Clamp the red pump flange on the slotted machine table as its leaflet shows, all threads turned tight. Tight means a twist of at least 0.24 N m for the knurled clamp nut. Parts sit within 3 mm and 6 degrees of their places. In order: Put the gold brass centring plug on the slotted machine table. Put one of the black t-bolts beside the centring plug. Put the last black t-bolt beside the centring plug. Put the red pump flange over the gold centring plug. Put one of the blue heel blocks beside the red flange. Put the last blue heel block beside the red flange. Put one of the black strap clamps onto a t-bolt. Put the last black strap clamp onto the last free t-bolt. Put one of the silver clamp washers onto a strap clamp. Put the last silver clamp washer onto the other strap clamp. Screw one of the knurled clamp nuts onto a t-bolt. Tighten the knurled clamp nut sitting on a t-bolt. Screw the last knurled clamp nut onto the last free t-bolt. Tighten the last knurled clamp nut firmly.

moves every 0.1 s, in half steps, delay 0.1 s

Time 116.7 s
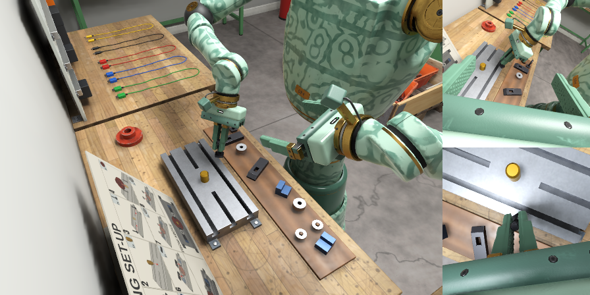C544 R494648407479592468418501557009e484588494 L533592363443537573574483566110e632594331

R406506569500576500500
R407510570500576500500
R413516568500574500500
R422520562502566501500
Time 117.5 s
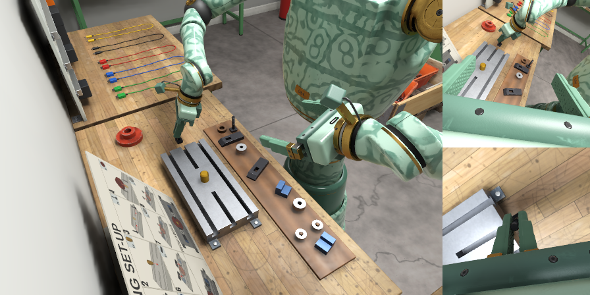C544 R465656428463593494484501599009e484589502 L532592363443538573574483566110e632594331

hold
R502502501500500500500
hold
hold
hold
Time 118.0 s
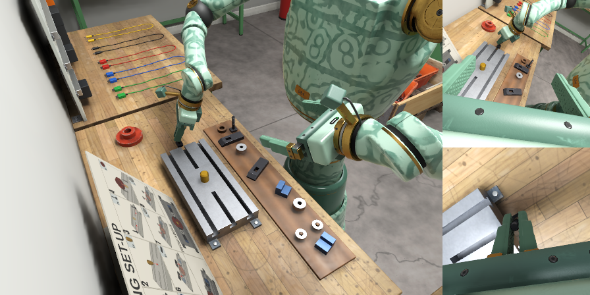C544 R465658428463593494484501599009e484590502 L533592363443538573574483566110e632594331

R505500492
R509500485
R511500483
R507500488
R504502493
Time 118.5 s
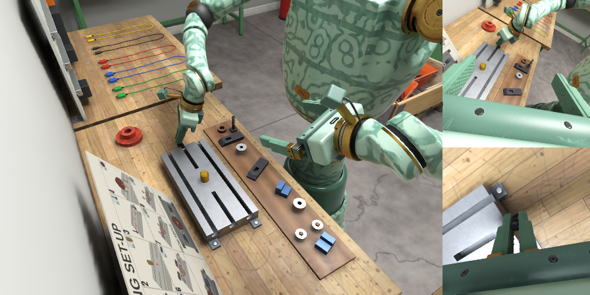C544 R467659425463593494484500599009e485591499 L533592363443538573574483566110e632594331

R506502494
R508500491
R510498487
hold
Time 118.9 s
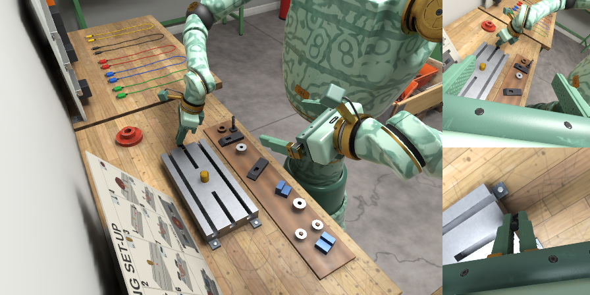C544 R467659425462592495484499599009e485591498 L532592364443538573574483565110e632594331

R510498487
hold
hold
R507498493
R503498499
